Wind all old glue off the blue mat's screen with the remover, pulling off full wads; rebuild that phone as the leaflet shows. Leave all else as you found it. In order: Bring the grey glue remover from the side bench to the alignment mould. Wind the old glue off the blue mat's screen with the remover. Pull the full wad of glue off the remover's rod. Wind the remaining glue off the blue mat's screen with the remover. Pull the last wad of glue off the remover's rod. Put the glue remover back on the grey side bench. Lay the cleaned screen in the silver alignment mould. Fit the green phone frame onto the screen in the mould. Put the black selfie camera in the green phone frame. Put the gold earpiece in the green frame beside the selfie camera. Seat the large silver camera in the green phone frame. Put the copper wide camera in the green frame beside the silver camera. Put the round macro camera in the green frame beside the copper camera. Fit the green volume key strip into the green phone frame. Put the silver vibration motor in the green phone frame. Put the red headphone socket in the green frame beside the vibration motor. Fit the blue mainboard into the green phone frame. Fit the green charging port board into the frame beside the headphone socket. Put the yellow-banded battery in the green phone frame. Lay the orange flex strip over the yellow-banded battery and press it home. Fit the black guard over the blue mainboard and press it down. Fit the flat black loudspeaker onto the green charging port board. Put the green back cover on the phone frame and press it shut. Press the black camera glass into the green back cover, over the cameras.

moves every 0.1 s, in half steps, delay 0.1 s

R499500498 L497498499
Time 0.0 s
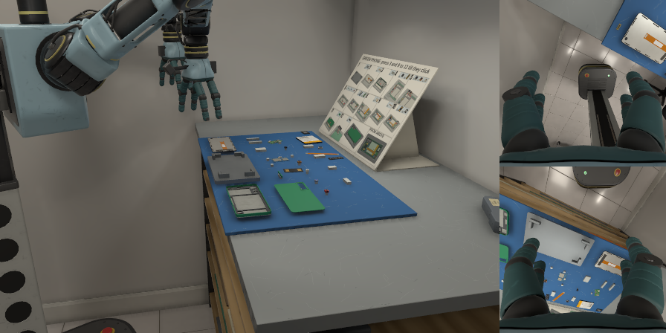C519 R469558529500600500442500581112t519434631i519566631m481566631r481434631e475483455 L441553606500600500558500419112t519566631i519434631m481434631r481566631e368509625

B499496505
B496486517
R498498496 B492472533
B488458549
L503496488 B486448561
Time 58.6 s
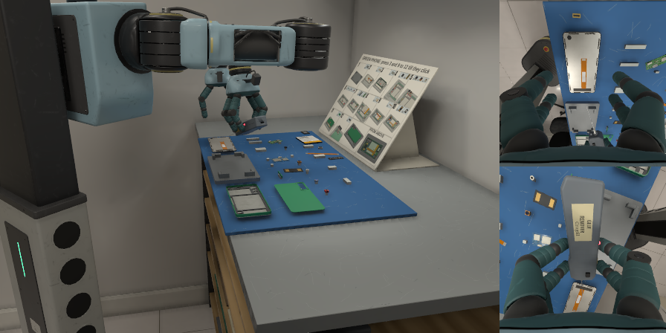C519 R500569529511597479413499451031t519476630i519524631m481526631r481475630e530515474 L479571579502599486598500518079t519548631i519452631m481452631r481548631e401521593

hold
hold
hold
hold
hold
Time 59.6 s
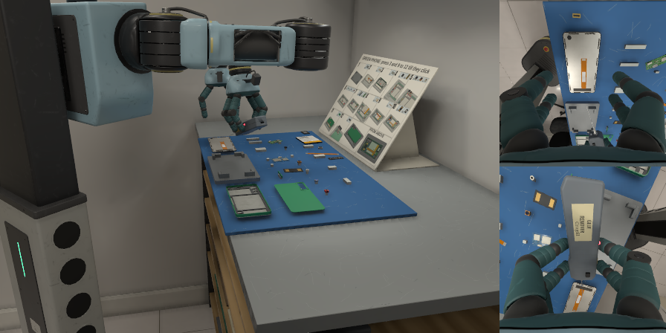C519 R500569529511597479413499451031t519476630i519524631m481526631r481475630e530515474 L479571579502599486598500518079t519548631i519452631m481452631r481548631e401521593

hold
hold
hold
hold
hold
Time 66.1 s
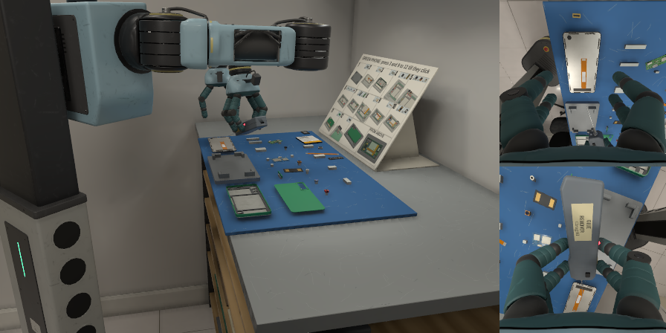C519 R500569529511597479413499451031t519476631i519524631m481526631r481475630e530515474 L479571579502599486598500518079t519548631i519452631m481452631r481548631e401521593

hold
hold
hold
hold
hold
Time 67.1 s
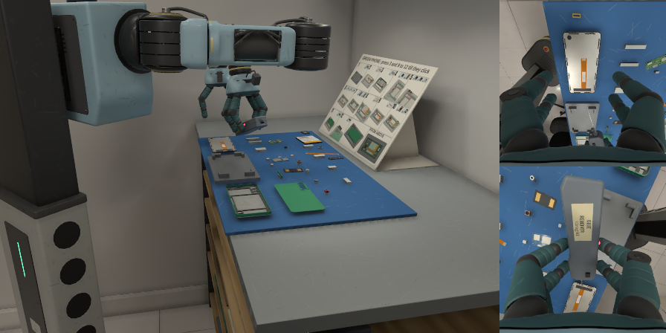C519 R500569529511597479413499451031t519476631i519524631m481526631r481475630e530515474 L479571579502599486598500518078t519547631i519453631m481453631r481548631e401521593

Lt500495500i500504500m500504500r500496500
Lt500495500i500504500m500504500r500496500
Lt500495500i500504500m500504500r500496500
Lt500495500i500505500m500505500r500495500
Lt500495500i500505500m500505500r500495500
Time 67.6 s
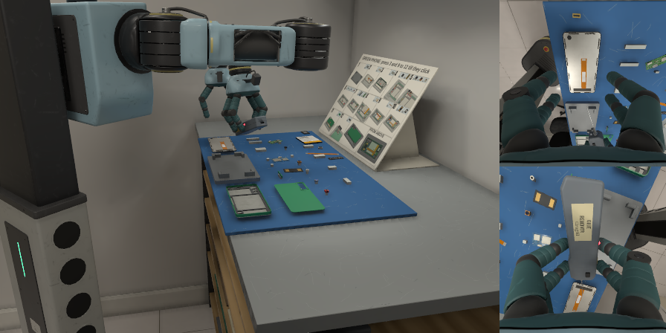C519 R500569529511597479413499451031t519476631i519524631m481526631r481475630e530515474 L479571579502599486598500518064t519539631i519458631m481458631r481542631e401521593

Lt500495500i500505500m500505500r500495500
Lt500495500i500505500m500505500r500495500
Lt500495500i500505500m500505500r500495500
Lt500495500i500505500m500505500r500495500
Lt500495500i500505500m500505500r500495500
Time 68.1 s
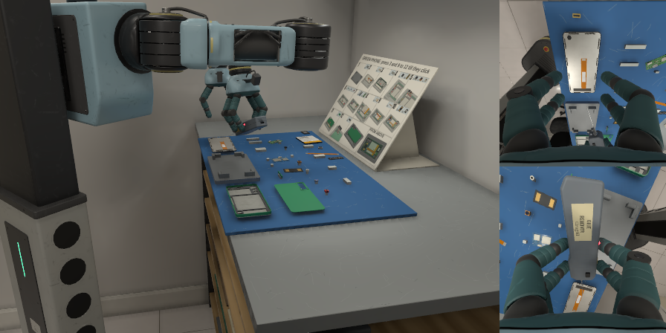C519 R500569529511597479413499451031t519476631i519524631m481526631r481475630e530515474 L479571579502599486598500518049t519531631i519465631m481465631r481535631e401521593

Lt500495500i500505500m500505500r500495500
Lt500495500i500505500m500505500r500495500
Lt500495500i500505500m500505500r500495500
Lt500495500i500506500m500506500r500494500
Lt500495500i500506500m500506500r500494500
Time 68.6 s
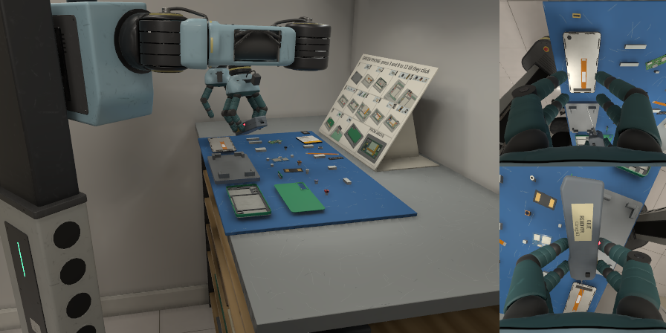C519 R500569529511597479413499451031t519476631i519524631m481526631r481475630e530515474 L479571579502599486598500518035t519523631i519472631m481472631r481528631e401521593

Lt500495500i500506500m500506500r500494500
Lt500495500i500506500m500506500r500494500
Lt500495500i500506500m500506500r500494500
Lt500495500i500506500m500506500r500494500
Lt500495500i500506500m500506500r500494500
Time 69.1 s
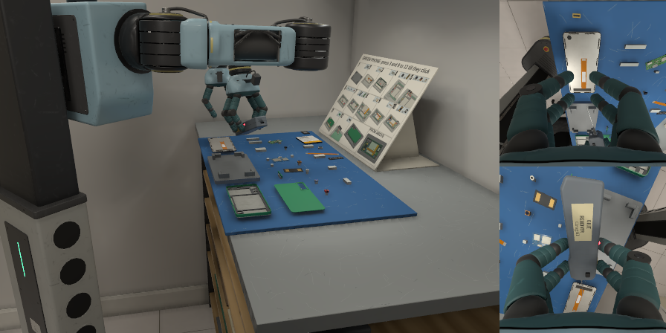C519 R500569529511597479413499451031t519476631i519524631m481526631r481475630e530515474 L479571579502599486598500518018t519515631i519481631m481481631r481519631e401521593

Lt500495500i500506500m500506500r500494500
Lt500497500i500506500m500506500r500494500
Lt500497499i500506498m500506498r500494498
Lt500491496i500514494m500514494r500486494
Lt500501500i500501500m500501500r500499500
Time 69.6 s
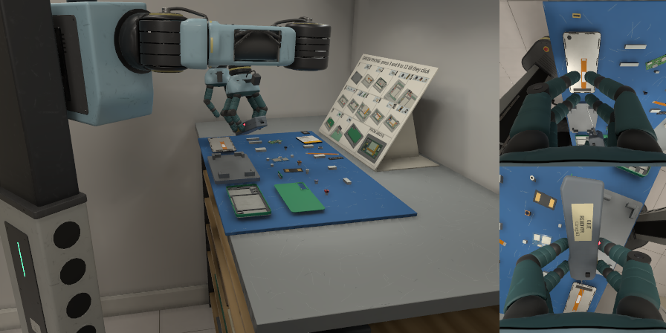C519 R500569529511597479413499451031t519476631i519524631m481526631r481475630e530515474 L479571579502599486598500518003t519509630i519490630m481490630r481510630e401521593

Lt500503502
Lt500503502
hold
hold
hold
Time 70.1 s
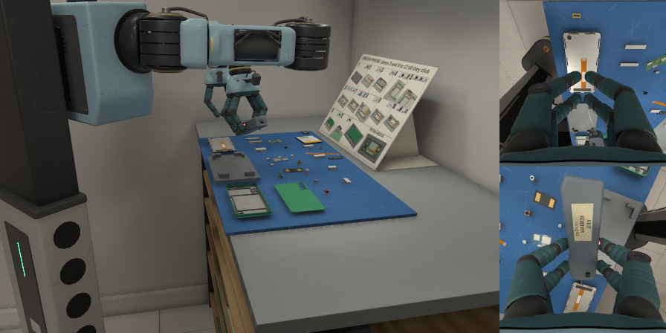C519 R500569529511597479413499451031t519476631i519524631m481526631r481475630e530515474 L479571579502599486598500518003t519510632i519490631m481490631r481510631e401521593

hold
hold
hold
hold
hold
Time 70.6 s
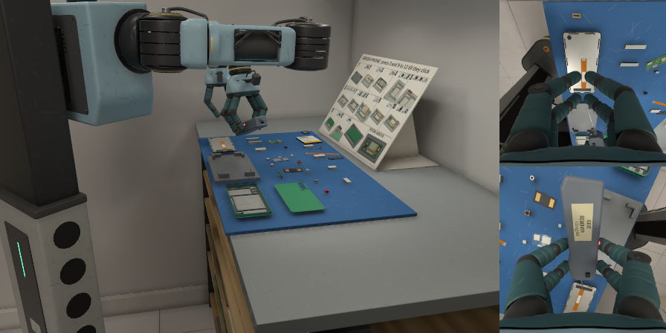C519 R500569529511597479413499451031t519476631i519524631m481526631r481475630e530515474 L479571579502599486598500518004t519510632i519490631m481490631r481510631e401521593

hold
hold
hold
hold
hold
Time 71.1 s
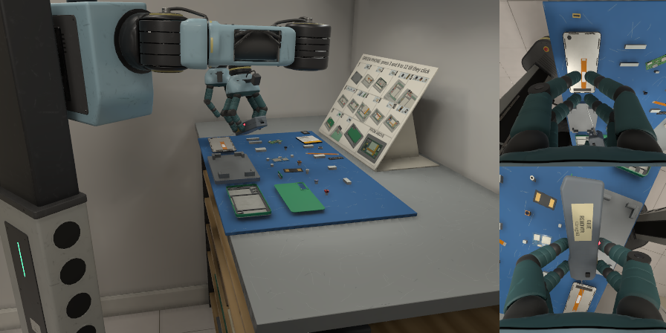C519 R500569529511597479413499451031t519476631i519524631m481526631r481475630e530515474 L479571579502599486598500518004t519510632i519490631m481490631r481510631e401521593

L497504499496500500500
L495510498489500496500
L491520500478498495500
L487528500470498492500
L484536499461498492500
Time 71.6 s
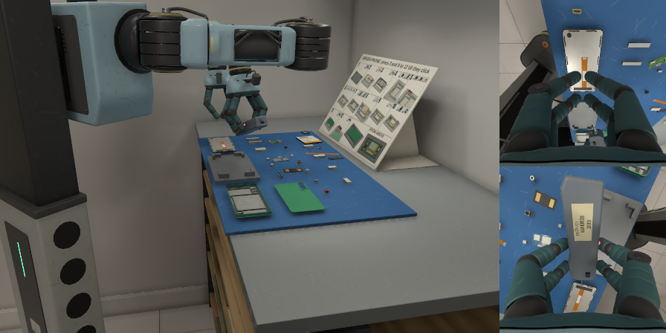C519 R500569529510597479413499451031t519476631i519524631m481526631r481475630e530515474 L478573579504598479598500518004t519510632i519490631m481490631r481510631e400522594

L483540497458498491500
R506502508499498498500 L483542497455498490500
R517510523 L483544497454498491500
R520516548498498496500 L484544499455498490500
R514518575 L486544498461498492500
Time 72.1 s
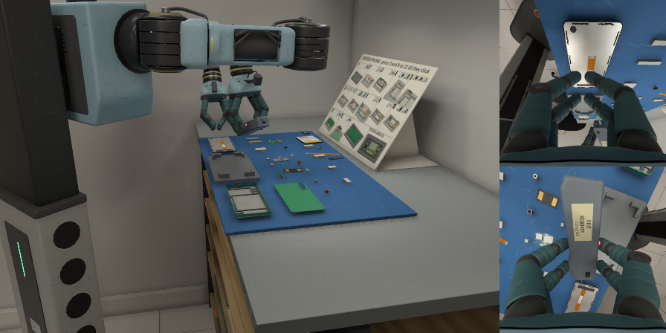C519 R501570531511597478413499451031t519476631i519524631m481526631r481475630e530515475 L475581578510587451598500519004t519510632i519490631m481490631r481510631e395531594

R500518598501498497500 L488542499471500494500
R487516608 L490540498482500495500
R479514610 L492530497
R475512611 L496518497
R469512603
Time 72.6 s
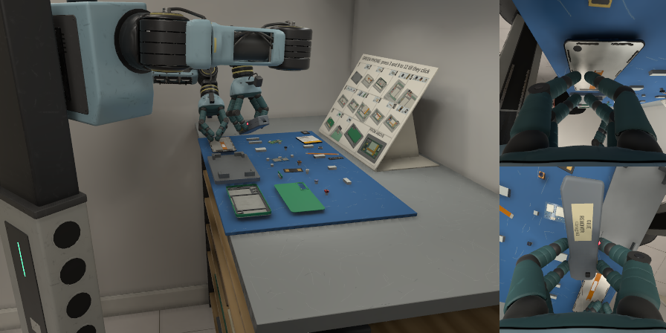C519 R501574551512597477413499450031t519476631i519524631m481526631r481475630e523517490 L474588578513577437598499520003t518510631i519491631m481490631r481510631e393537592

R462516593
R455518570
R452520543e454504548 Lt501501500i500499501
R459514521
R475508507
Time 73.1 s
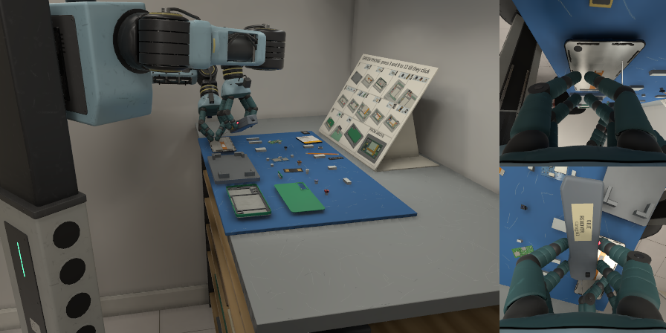C519 R493577567512597478413499450031t519476631i519524631m481526631r481475630e511519506 L474588578513577437598499520003t518510631i519491630m481490631r481510631e393538591

Li500498501
hold
hold
L497508499i500497502
hold
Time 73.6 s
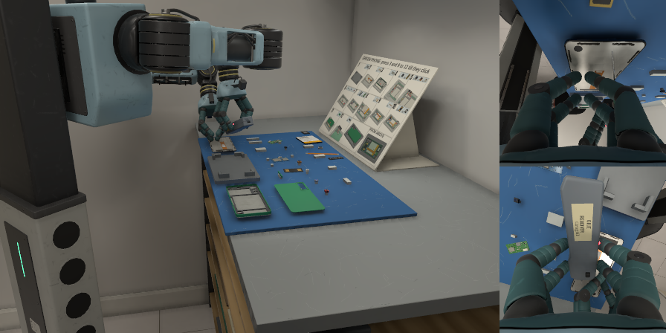C519 R491578567513597479414500450031t519476631i519524631m481526631r481475630e509518507 L474588578513577437598499520003t518510631i519491630m481490631r481510631e393538591

hold
Lt502501500
hold
Li500496502
hold
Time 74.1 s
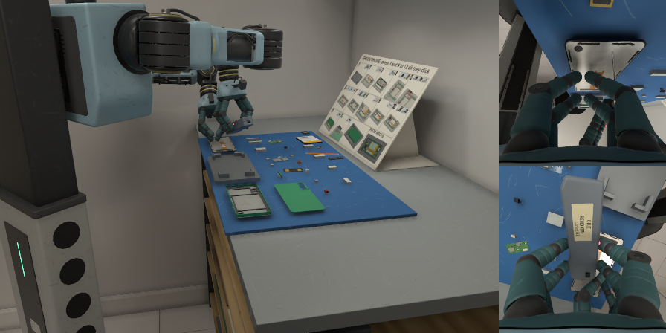C519 R491578567513597479414500450031t519476631i519524631m481526631r481475630e510518507 L474588578513577437598499520003t519510630i519491631m481490631r481510631e393538592

Lt501501501
hold
Li500495502
hold
Lt500501501
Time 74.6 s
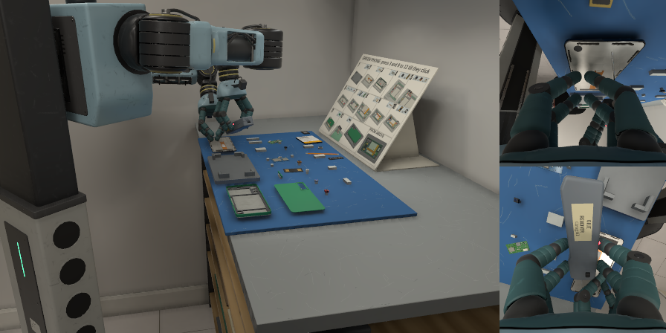C519 R491578567513597479414500450031t519476631i519524631m481526631r481475630e510518507 L474588578513577437598499520003t519510631i519491631m481490631r481510631e393538592

hold
Lt500502501i500495502
hold
hold
hold
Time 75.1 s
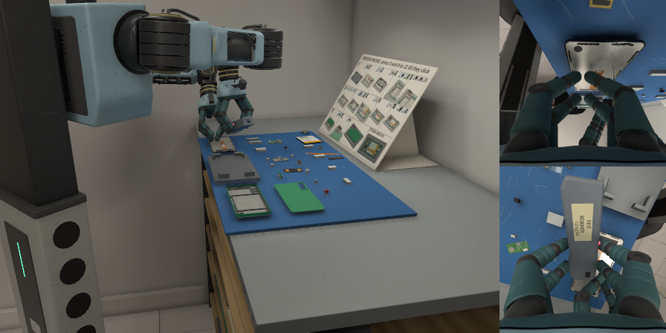C519 R491578567513597479414500450031t519476631i519524631m481526631r481475630e510518507 L474588578513577437598499520003t519509631i519491631m481490631r481510631e393538592

Lt500502501
hold
Li500494502
Li500494503
hold
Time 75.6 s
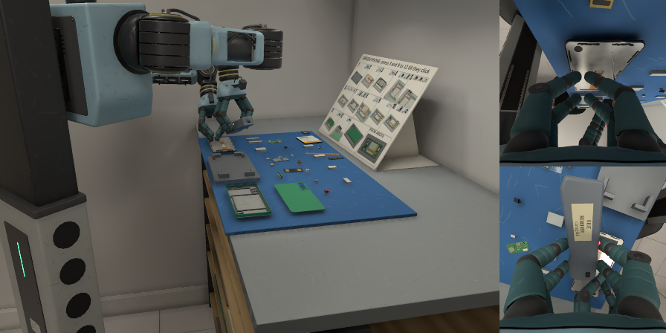C519 R491578567513597479414500450031t519476631i519524631m481526631r481475630e510518507 L474588578513577437598499520003t518510631i519491631m481490631r481510631e393538592

hold
Lt501502501
hold
Li500493502
hold
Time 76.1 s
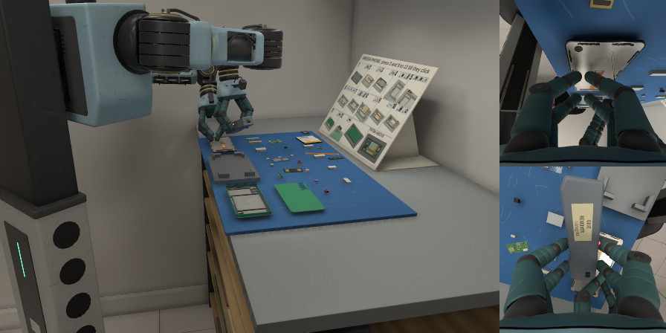C519 R491578567513597479414500450031t519476631i519524631m481526631r481475630e510518507 L474588578513577437598499520003t519510631i519491631m481490631r481510631e393538592

hold
Lt501503501i500493503
Li500493503
hold
Li500492503
